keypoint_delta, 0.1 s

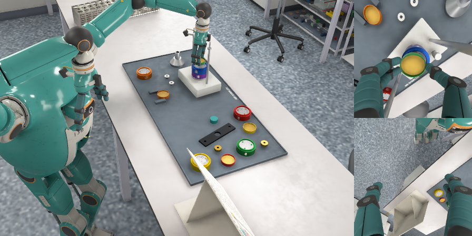R -247 742 895, 0 100 0, 32 0 95, 126, tips 0 -75 146, 12 74 147, -12 74 147. L 114 953 1526, -2 100 -1, 39 1 92, 49, tips 0 34 146, 12 -32 147, -12 -31 147. Base. Camera 1108, 1 65 76, 100 -1 0

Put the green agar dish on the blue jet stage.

R500500500 L504501503498499489508500517t500493499i500505499m500505499 B500500500
